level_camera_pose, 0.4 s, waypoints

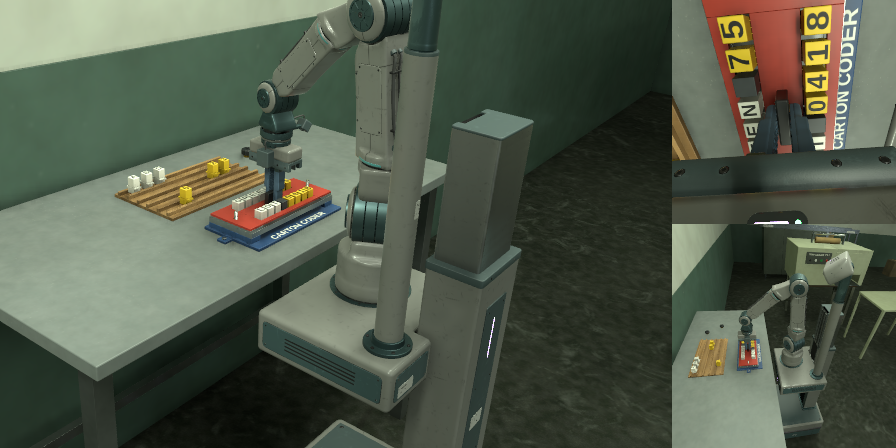R -92 666 1530, 0 100 0, 81 0 -58, 12. Base. Camera 723, 3 43 90, 100 -7 0
R477666633500600500581500442012 B500500500

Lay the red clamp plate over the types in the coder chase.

R477667633500600500581500442026
